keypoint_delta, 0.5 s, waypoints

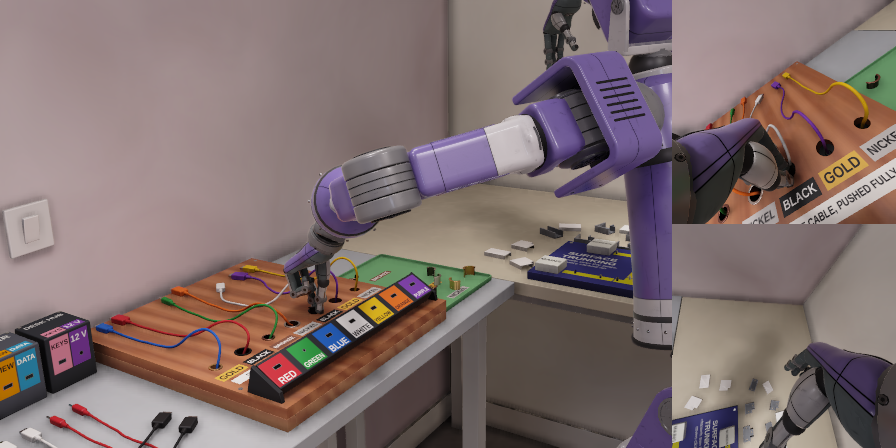R 520 208 1940, 9 88 -46, -22 47 85, 96, tips 15 -12 123, 21 106 124, 4 106 125, -13 107 122. L -65 589 1416, 10 99 -6, 80 -12 -58, 0, tips 14 -39 126, 17 -52 126, 6 -44 66, -10 -41 59. Base. Camera 645, -1 29 96, 100 5 0

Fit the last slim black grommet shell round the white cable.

R500500501500499498500500498t500500500 L488504511524492479525497478t502491497i501507498m500500500r500501501 B500500500
